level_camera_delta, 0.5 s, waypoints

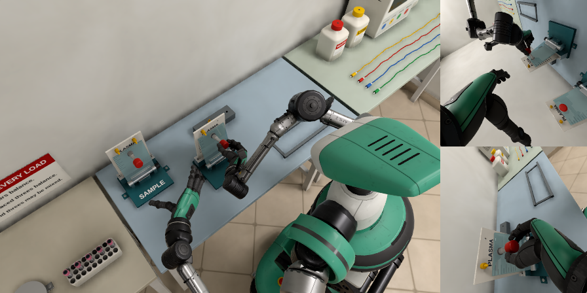R -13 1008 633, -60 25 76, 77 43 47, 27, tips 15 26 125, 23 68 126, 6 68 125, -10 41 66, -21 39 59. L -161 874 409, -60 25 76, -78 -1 -62, 96, tips 15 27 114, 21 -121 115, 4 -122 115, -13 -122 112, -28 -117 92. Base. Camera 1201, -2 85 53, 100 3 0

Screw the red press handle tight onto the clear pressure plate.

R500500500478509529480t502520494i499490498m500490496r500500497l500500497 L500500500t500501499i500500500m500500500r500500500l500498499 B500500500
